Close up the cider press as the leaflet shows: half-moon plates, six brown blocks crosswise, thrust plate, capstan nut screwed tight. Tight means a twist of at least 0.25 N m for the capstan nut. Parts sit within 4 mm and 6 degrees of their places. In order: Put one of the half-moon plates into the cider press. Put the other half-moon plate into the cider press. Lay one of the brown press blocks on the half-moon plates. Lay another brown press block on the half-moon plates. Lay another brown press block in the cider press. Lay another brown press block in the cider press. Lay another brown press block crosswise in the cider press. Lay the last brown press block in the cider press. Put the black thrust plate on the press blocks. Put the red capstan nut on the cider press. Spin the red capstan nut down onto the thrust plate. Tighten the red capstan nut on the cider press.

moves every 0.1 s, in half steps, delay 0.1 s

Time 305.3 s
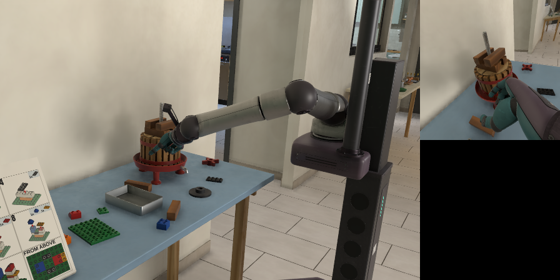C515 R455617622428566519526501597028t514517624i515577625m507543574r490540566l478539560e569550565

R480588491
R492562498
R500534500
R502512500500500500500
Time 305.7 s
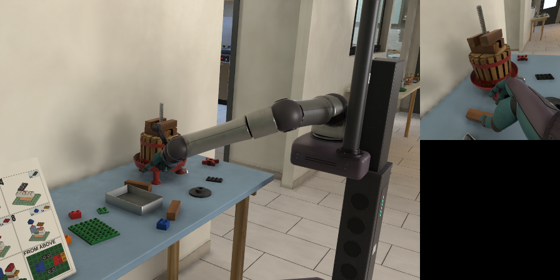C515 R452631621430567526535500594028t514517624i515577625m507543574r490540566l478539560e561565568

hold
hold
hold
R492524498
R484550495
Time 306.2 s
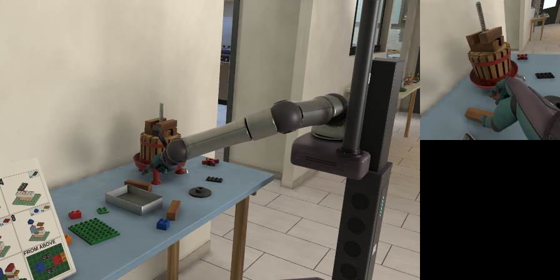C515 R452632621430567526535500594028t514517624i515577625m507543574r490540566l478539560e560566568

R484568495
R490564498t500505500i500495500
R498550500
R502536502t500505500i500495500
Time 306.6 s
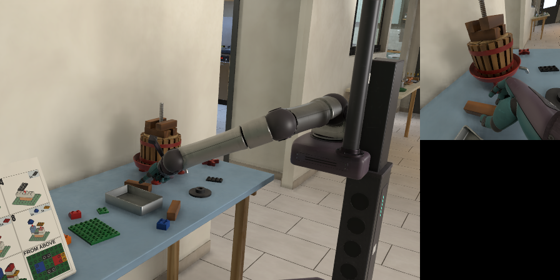C515 R449641620430567526535500594028t514517624i515577625m507543574r490540566l478539560e557574571

R502520500t501503500i501497500l501500499
Rt501508499i501492499m500500498r500500498l501500498
Rt500501500i500497500m500501500r501500500l501500500
Ri499501500r500500501l500500501
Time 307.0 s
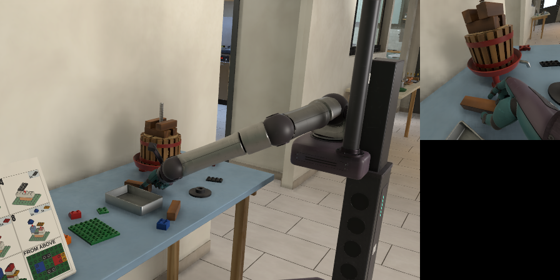C515 R449647620430567526535500594018t515524624i516570625m507543573r490540565l479539559e557577572

Rl500500501
hold
Rt500504500i500495500
Rt500505500i500495500
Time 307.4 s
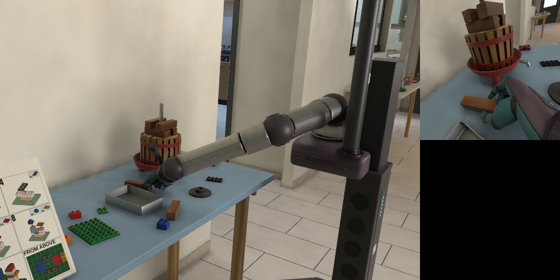C515 R449647620430567526535500594019t515523624i515571625m507544574r490540566l479539560e557577572

Rt500505500i500495500
Rt500499500i500499500
Rt501505499i501494499r500500499l500500499
Rt501510497i502489497m500499497r500500497l500500497
Rt501515496i502486496m500500497l501500497
Rm500500497r500500497
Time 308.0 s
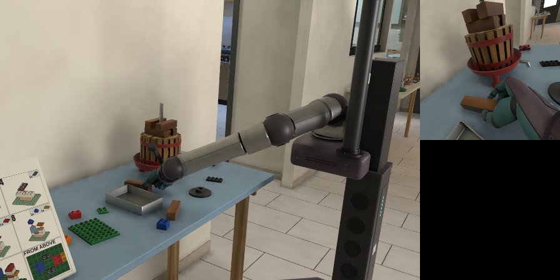C515 R449647620430567526535500594012t515527624i516566625m507544572r490540564l479539558e557577572

R502496502i502486496m500500497r500500497l501501497
R502490500m500500497
R502478500m500500497r500500497l500500498
R502462500m500500497r500500497l500500498
R504446502
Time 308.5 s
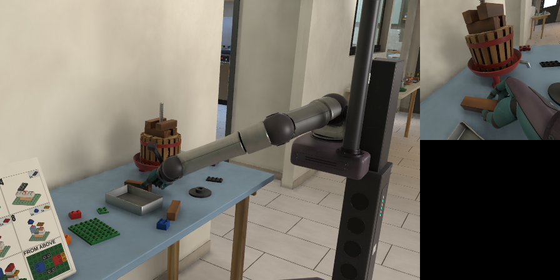C515 R449646620430567526535500594012t515528624i516565625m507544568r490540561l479540555e557576571

R504434502t502514497m500500497r500501497l500501498
R502440500
R502462502500500500500
Rm500501498r500501499l500501499
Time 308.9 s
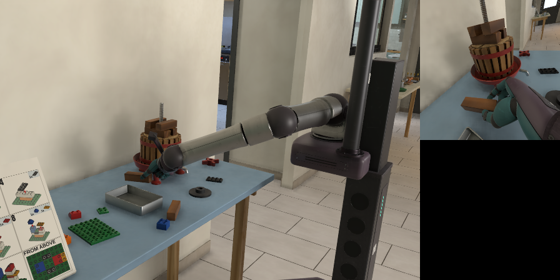C515 R449636620430567526534500594012t515528624i516566625m507544565r490541557l479541552e558570570

hold
hold
R506466506t502514496r499501499
R509432512500502502500
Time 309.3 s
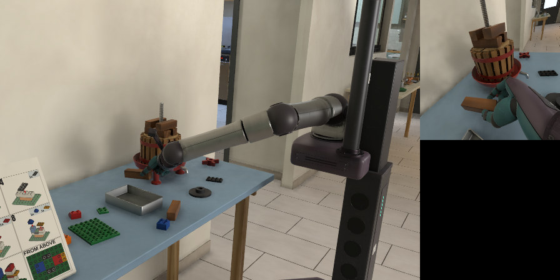C515 R449635620430567526534500594012t515528624i516566625m507545563r490542557l478542551e558568570

R511396519500504502500
R513380523500506502500
R513370527500508502500
R513366527500510504500
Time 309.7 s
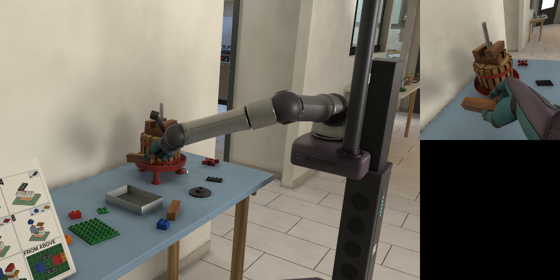C515 R450618623430566527536500593012t515528624i516566625m507545563r490542556l478542551e560559569

R515366527500510504500
R515366525500510504500
R515366527502508502500
R515366529502508504500
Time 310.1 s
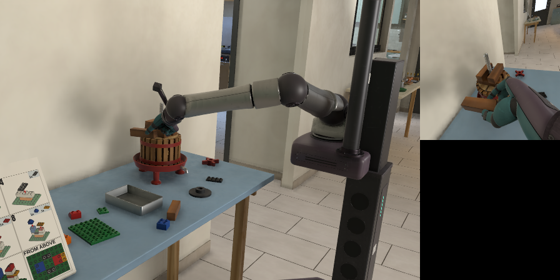C515 R452595628431565531542501591012t515528624i516566625m507545563r490542556l478542551e563546571

R516368533502510504500
R520370539500510504500
R524376549500510504500
R529386563500510504500
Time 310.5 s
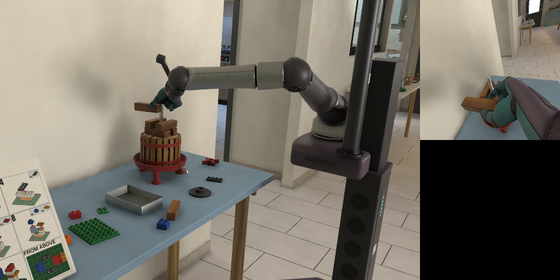C515 R455573633431564535546502589012t515528624i516566625m507545563r490542556l478542551e565535574

R538418584502510504500
R545454602502510504500
R549502608502508502500
R549540606502508502500
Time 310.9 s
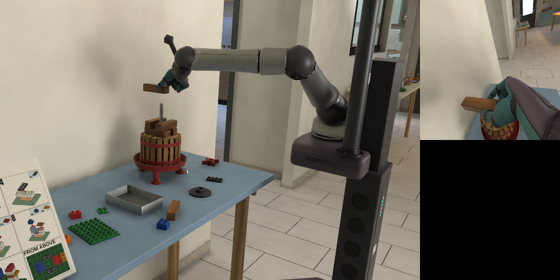C515 R461560648432562539551502586012t515528624i516566625m507545563r490542556l478542551e568526578

R546574594502508502500
R540592582502508504500
R529600561
R518600541500504502500
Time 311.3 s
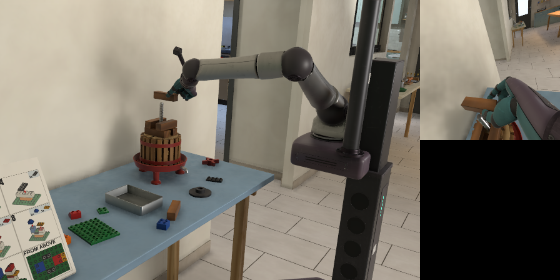C515 R468572664433561542555502584012t515528624i516566625m507545563r490542556l478542551e566528578

R504582510e476538495
R494560490
R493532484
R496514490
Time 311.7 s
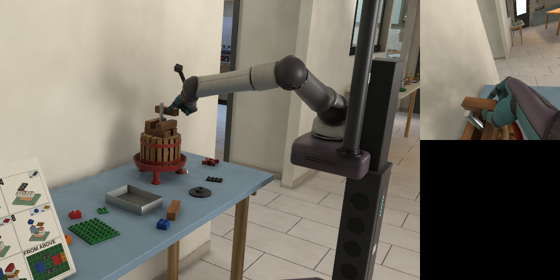C515 R468586666433561543556503583012t515528624i516566625m507545563r490542556l478542551e563534577

Rt503514496i501486496r500501500
hold
hold
R502500498
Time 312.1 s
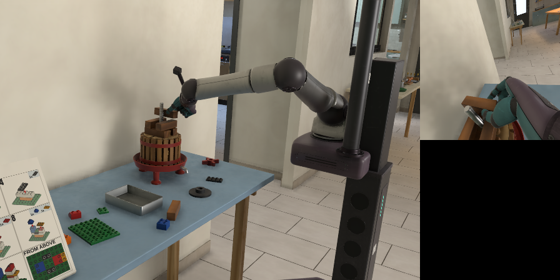C515 R467587665433561543556503583012t517528624i515566625m507545563r490543556l478542551e562536577

R500504496
R500510496
R502512498
R504512500
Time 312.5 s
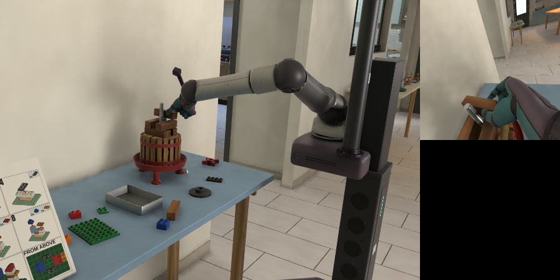C515 R467589665433561543556503583012t517528624i515566625m507545563r490543556l478542551e562536576

R504510502t500514496
hold
hold
hold
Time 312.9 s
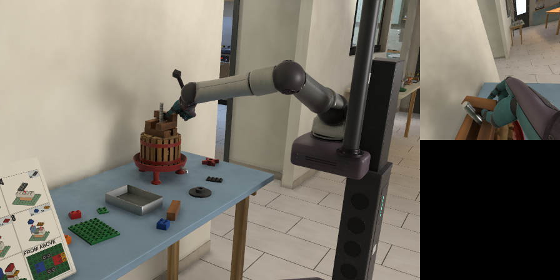C515 R467590665433561543556503583012t516528624i515566625m507545563r490543556l478542551e561537576

Rt500507498i501493498
R502500500502500502500t501500500i500500501
R502500500502500504500t500498500i500502500
R502500500502500504500t500496500i500504500
R504500500i500503499
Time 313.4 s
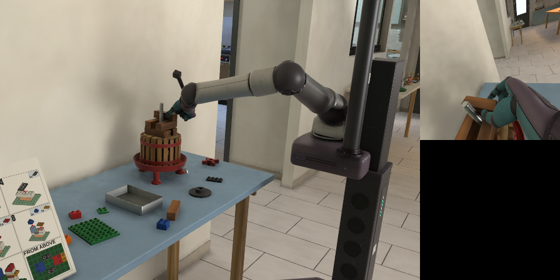C515 R467590665433560543556503583015t517526624i515567626m507545563r490543556l478542551e561538576

R504498500
Rm500499505r500500503l500500502
Rt499500500i500501500m500498507r500500504l500499503
Rm500498508r500499503
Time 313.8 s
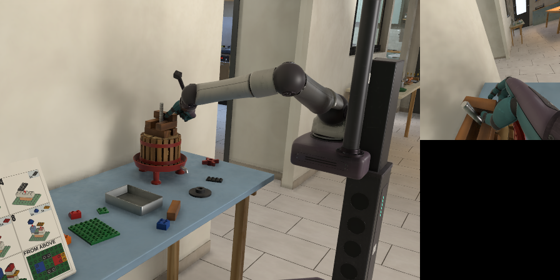C515 R467591665432559544556503583019t516523624i515570625m507545563r490543556l478542551e562539575

Rt499500500m499500506r500498506l501498505
R506492498l501499503
R510478496498500498500m500500502r500500503l500500503
R521464487498492496500t500493500i500506500m500500502r500500502l500500502
